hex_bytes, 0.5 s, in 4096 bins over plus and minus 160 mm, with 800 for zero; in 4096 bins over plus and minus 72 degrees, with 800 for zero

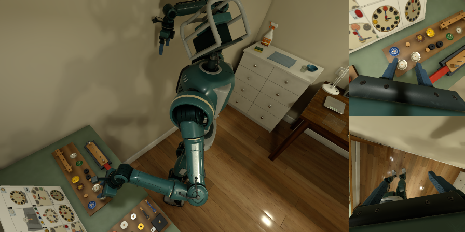R -1 536 1051, -7 100 5, 29 -2 96, 110. L -237 881 318, -55 83 -3, -5 0 100, 47. Base. Camera 1810, 8 73 68, 99 -11 0

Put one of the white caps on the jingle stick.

8008008008008008000007CB7D58848078007F59C8800800800
